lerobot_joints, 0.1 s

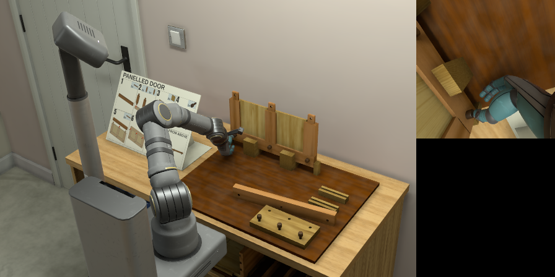R joints -56 50 -46 98 -87 -25 -64, 607 191 51, 92 29 -25, -26 0 -97, 26, tips 12 21 104, 20 58 105, 5 59 105. Torso joints 573. Base. Camera -887 -927 1269, 65 53 -54, 60 -80 -6
{"j1.pos": -55.8, "j2.pos": 50.1, "j3.pos": -45.8, "j4.pos": 98.1, "j5.pos": -86.8, "j6.pos": -25.3, "j7.pos": -63.6, "grip.pos": 32, "thumb_x.pos": 12.5, "thumb_y.pos": 20.6, "thumb_z.pos": 104.5, "index_x.pos": 20.4, "index_y.pos": 58.4, "index_z.pos": 105.3, "middle_x.pos": 5.4, "middle_y.pos": 59.2, "middle_z.pos": 105.0, "t1.pos": 573.4, "forward.pos": 0.0, "left.pos": 0.0, "turn_left.pos": 0.0}

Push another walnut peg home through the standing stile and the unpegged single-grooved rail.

{"j1.pos": -57.1, "j2.pos": 48.2, "j3.pos": -46.3, "j4.pos": 100.3, "j5.pos": -86.6, "j6.pos": -24.6, "j7.pos": -64.6, "grip.pos": 48, "thumb_x.pos": 17.1, "thumb_y.pos": 16.3, "thumb_z.pos": 105.5, "index_x.pos": 20.3, "index_y.pos": 58.5, "index_z.pos": 105.3, "middle_x.pos": 6.0, "middle_y.pos": 76.6, "middle_z.pos": 104.8, "t1.pos": 572.6, "forward.pos": 0.0, "left.pos": -0.1, "turn_left.pos": 0.0}
